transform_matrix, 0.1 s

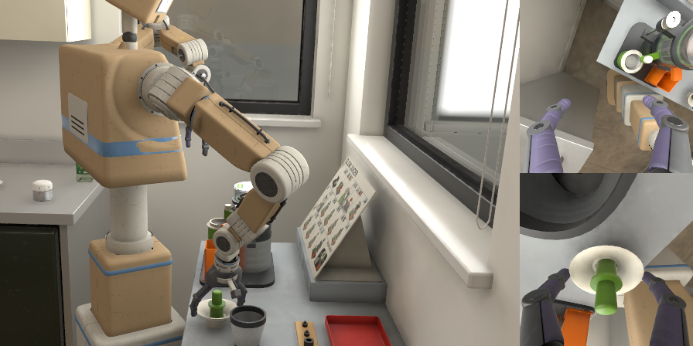R 151 -244 807, 3 34 -94, -99 11 0, 107, tips 0 -62 146, 0 61 147. L 311 250 1110, 0 0 -100, 1 -100 0, 110, tips 0 63 146, 0 -63 147. Base. Camera -460 -1454 1525, 49 83 -26, 86 -50 4
right matrix: -0.102 -0.994 0.033 0.151 -0.934 0.107 0.341 -0.244 -0.342 0.004 -0.940 0.807; gripper: 0.107; thumb: 0.000 -0.062 0.146; index: 0.000 0.061 0.147
left matrix: 1.000 0.012 -0.004 0.311 0.012 -1.000 0.002 0.250 -0.004 -0.002 -1.000 1.110; gripper: 0.110; thumb: 0.000 0.063 0.146; index: 0.000 -0.063 0.147
base: 0.000 0.000 0.000

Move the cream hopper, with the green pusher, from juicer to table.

right matrix: -0.102 -0.994 0.033 0.151 -0.934 0.107 0.341 -0.244 -0.343 0.004 -0.939 0.811; gripper: 0.115; thumb: 0.000 -0.067 0.146; index: 0.000 0.066 0.147
left matrix: 1.000 0.029 -0.005 0.320 0.029 -1.000 0.002 0.241 -0.005 -0.002 -1.000 1.107; gripper: 0.094; thumb: 0.000 0.057 0.146; index: 0.000 -0.052 0.146
